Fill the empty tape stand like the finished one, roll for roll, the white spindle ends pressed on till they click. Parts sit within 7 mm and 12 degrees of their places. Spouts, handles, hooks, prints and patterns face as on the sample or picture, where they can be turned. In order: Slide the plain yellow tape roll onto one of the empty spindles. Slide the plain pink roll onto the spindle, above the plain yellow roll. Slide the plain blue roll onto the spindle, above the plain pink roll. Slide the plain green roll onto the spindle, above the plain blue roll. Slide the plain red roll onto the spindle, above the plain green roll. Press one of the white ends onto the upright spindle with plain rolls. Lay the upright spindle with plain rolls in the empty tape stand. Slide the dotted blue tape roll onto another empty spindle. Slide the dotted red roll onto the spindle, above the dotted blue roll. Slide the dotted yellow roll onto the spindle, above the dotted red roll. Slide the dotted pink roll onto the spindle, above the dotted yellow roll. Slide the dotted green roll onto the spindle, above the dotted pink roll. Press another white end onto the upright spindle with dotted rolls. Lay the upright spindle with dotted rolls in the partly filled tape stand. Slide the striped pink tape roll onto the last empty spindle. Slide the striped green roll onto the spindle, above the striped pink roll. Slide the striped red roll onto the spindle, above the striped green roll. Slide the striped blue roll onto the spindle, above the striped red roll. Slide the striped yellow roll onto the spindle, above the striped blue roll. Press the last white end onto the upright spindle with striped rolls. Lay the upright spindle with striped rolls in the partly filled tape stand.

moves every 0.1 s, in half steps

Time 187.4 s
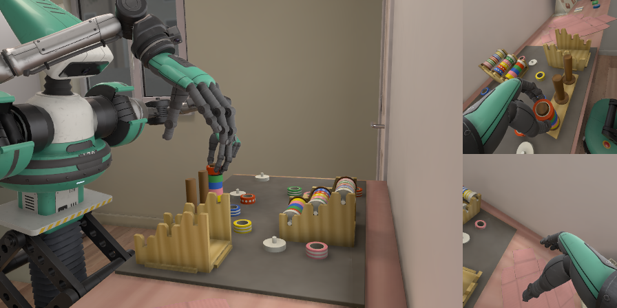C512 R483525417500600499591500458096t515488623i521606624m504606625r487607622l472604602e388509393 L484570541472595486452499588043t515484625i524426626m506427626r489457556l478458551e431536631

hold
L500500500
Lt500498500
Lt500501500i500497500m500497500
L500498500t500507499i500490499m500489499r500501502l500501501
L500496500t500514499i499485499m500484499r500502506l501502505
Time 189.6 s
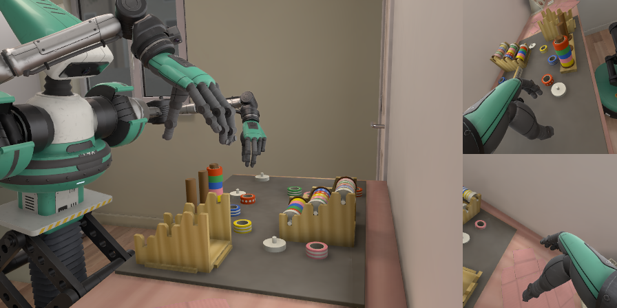C512 R483525417500600499591500458096t515488623i521606624m504606625r487607622l472604602e388509393 L511577587489599497484501599070t515496625i524411625m506411625r490460566l478461560e434535630

L548532590503518488500
L545532591503518488500
L546532589505518489500
L542532583505518489500
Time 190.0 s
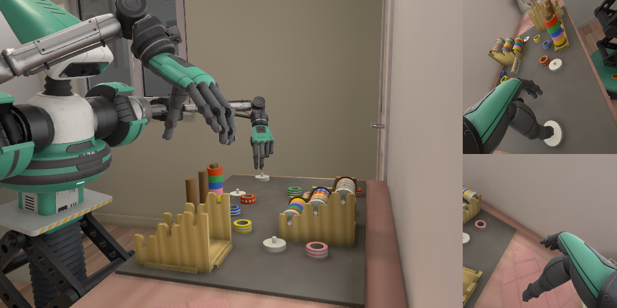C512 R483525417500600499591500458096t515488623i521606624m504606625r487607622l472604602e388509393 L519583604495600499495501600070t515496625i524411625m506411625r490460566l478461560e442532627

L530534561504514491500
L518534537503510493500
L507522517
hold
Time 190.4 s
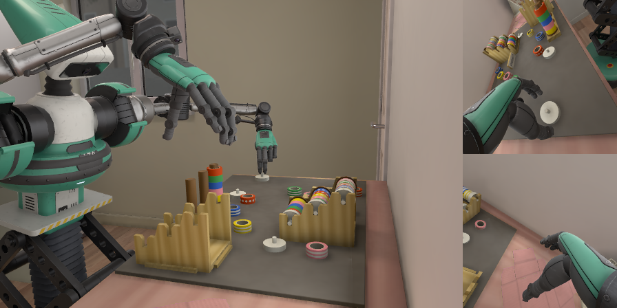C512 R484525417500600499591500458096t515488623i521606624m504606625r487607622l472604602e388509393 L524589613500600501503499600070t515496625i524411625m506411625r490460566l478461560e448531624

hold
hold
hold
L502512501t500498500i500504500m500503500
L502524501t500496500m500505500
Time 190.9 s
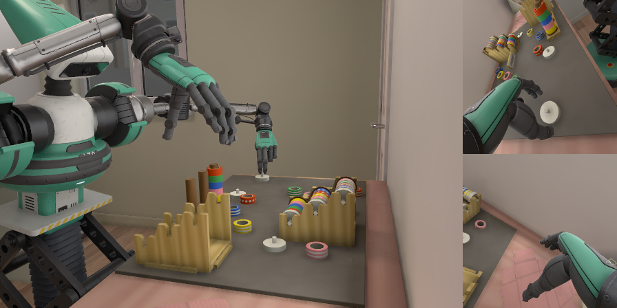C512 R483525417500600499591500458096t515488623i521606624m504606625r487607622l472604602e388509393 L524590613500600501503499600069t515495625i524412625m506411625r490460566l478461560e448531624

L500530500t500496500
L501528498t500499500i500502500m500501500
L500526500t500493500i500505501m500503500r500500499l501500499
L500522500t500499500i500501500m500501500r501500500l501500500
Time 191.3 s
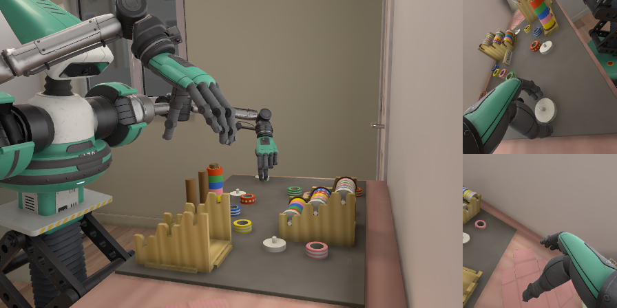C512 R483525417500600499591500458096t515488623i521606624m504606625r487607622l472604602e388509393 L524596613500600501503499600060t515491625i523417625m506416625r490460566l479461559e449531623

L500514500t500494500i500502500m500503500r500500499l500500499
Lt500502500i500498500m500499500r500500501l500500501
Li500497500
L499504502i500496500m500498500
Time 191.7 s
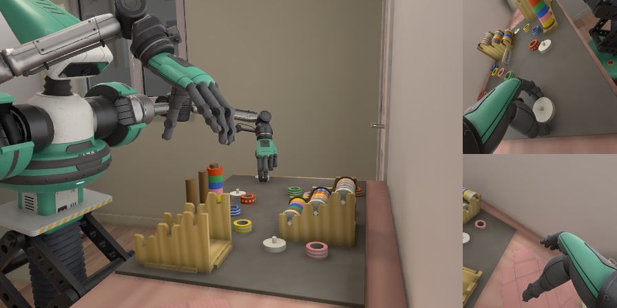C512 R483525417500600499591500458096t515488623i521606624m504606625r487607622l472604602e388509393 L524597613500600501503499600056t515489625i524418625m506417625r490460566l479461559e450531623

Lt500498499i500502500m500502500
L500502500t500491499i500509500m500508500
L500500500t500488500i500512500m500512500
L500500500t500488500i500512500m500512500
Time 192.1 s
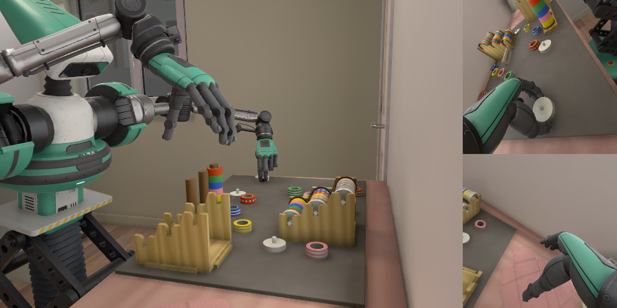C512 R483525417500600499591500458096t515488623i521606624m504606625r487607622l472604602e388509393 L524597612500600501503499600047t515485624i524422625m506423625r490460566l479461560e450531623

Lt500496500i500501500m500501500
L499502502500500500500t501483497i499505499m500505498r500500498l500500498
L497498501t503471493i498511497m500510496r500500497
L496480494t503468492i498515497m500514496r500500497l501500497
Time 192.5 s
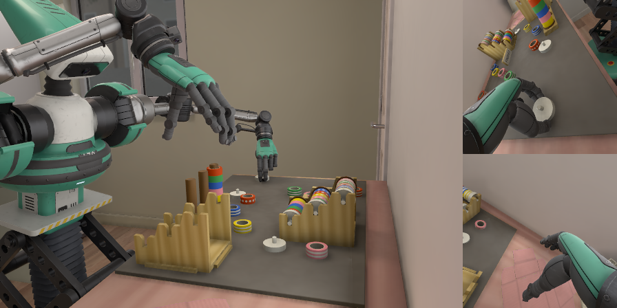C512 R483525417500600499591500458096t515488623i521606624m504606625r487607622l472604602e388509393 L524597613500600501503499600045t515483624i524422625m506423625r490460565l478461559e450531623

L491460482t503468491i498518496m500516495r500500497
L475448459r500500497l501499497
L461448434r500500497
L454448420i498517497r500500497l500500498e448520521
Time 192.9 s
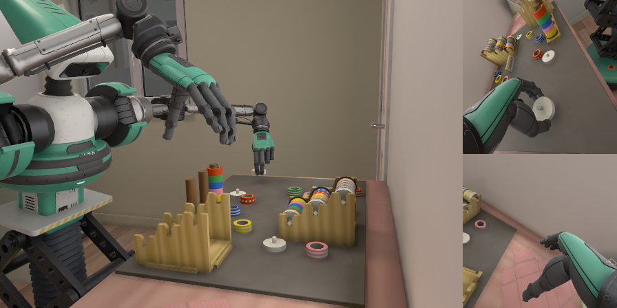C512 R484525417500600499591500458096t515488623i521606624m504606625r487607622l472604602e388509393 L520588605500600501503499600044t515482624i524423625m506424625r490460561l479460555e442532627

L453450418r500499497l500500498e456522517
L452452415
L451452417r500499498l500499498
L451452417
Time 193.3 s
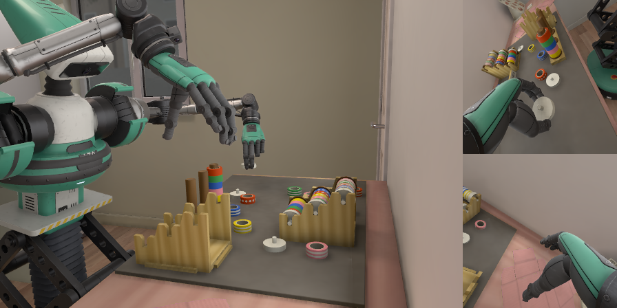C512 R484525417500600499591500458096t515488623i521606624m504606625r487607622l472604602e388509393 L511579590500600502503498600044t515482624i524423625m506424625r490459558l479460553e434536630

L451452417
L452452415r500499499l500499499
L453452418e501504498
L453452418e505504498
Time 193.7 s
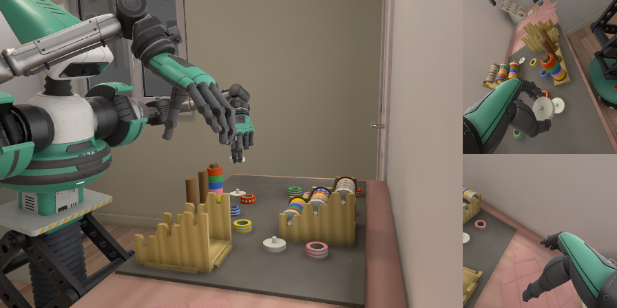C512 R483525417500600499591500458096t515488623i521606624m504606625r487607622l472604602e388509393 L501570572500600502503498600044t515482624i524423625m506424625r490458557l478459552e432536630

L451452417r499499499l500500499
L451454417
L454454416
L453460418
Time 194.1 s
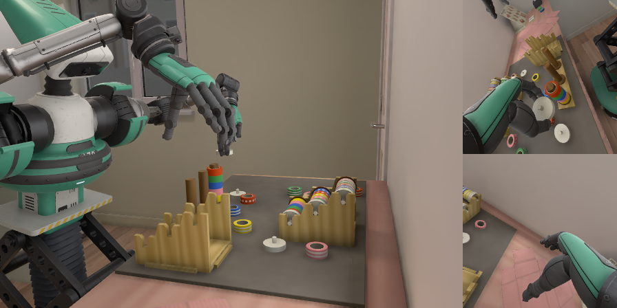C512 R483525417500600499591500458096t515488623i521606624m504606625r487607622l472604602e388509393 L491560555500600502503498600044t515482624i524423625m506424625r490457556l478458551e435535630

L456472421
L468502447
L484526473
L495526493
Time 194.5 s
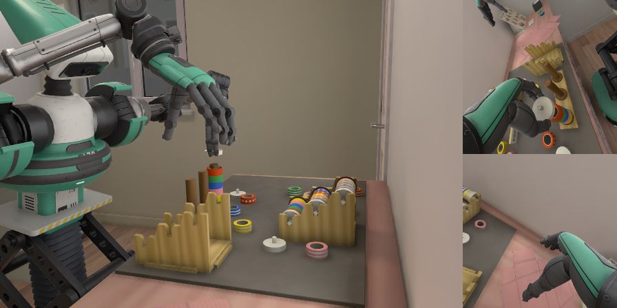C512 R483525417500600499591500458096t515488623i521606624m504606625r487607622l472604602e388509393 L484558541500600502503498600044t515482624i524423625m506424625r490457556l478458551e438532628

hold
hold
hold
L500512500504500500500
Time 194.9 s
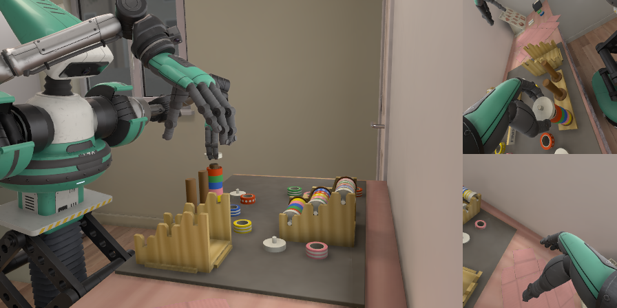C512 R483525417500600499591500458096t515488623i521606624m504606625r487607622l472604602e388509393 L483559541500600501503499600044t515482624i524423625m506424625r490457556l478458551e438533629

L502524501506500501500
L500526500506500501500
L500524500
L500524500
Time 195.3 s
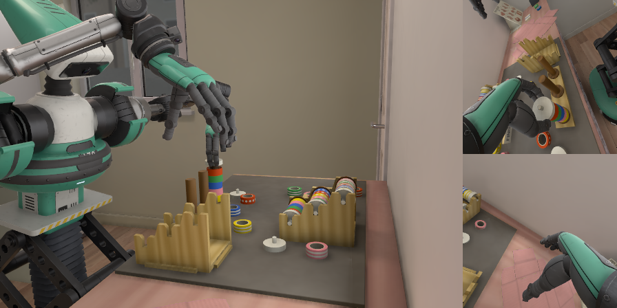C512 R484525417500600499591500458096t515488623i521606624m504606625r487607622l472604602e388509393 L483564541500600505503495600044t515482624i524423625m506424625r490457556l478458551e438532628

L500526500
L500528500
L500532500e493510501
L499528502
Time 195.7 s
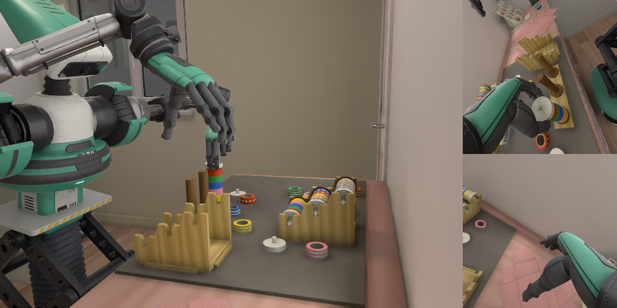C512 R483525417500600499591500458096t515488623i521606624m504606625r487607622l472604602e388509393 L483568541501600504503496600043t514483624i524425625m506425623r490457556l478458551e438533629

hold
hold
hold
L501508503t503475494i499511498m500510498
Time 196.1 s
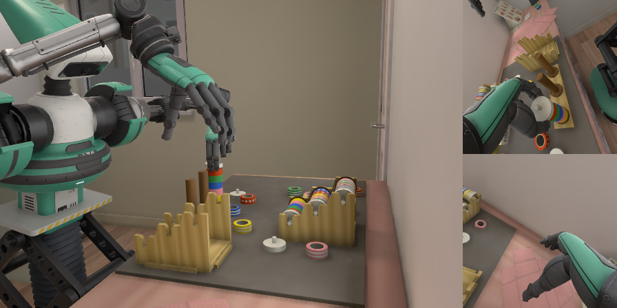C512 R483525417500600499591500458096t515488623i521606624m504606625r487607622l472604602e388509393 L483568541501600504503496600043t513483624i524425625m506426623r490457556l478458551e437533629

L499498502t501492499i500504500m500504500
L499494502t500501500i500499500m500499500
Lt500501500
L499496502t500501500i500498500m500498500
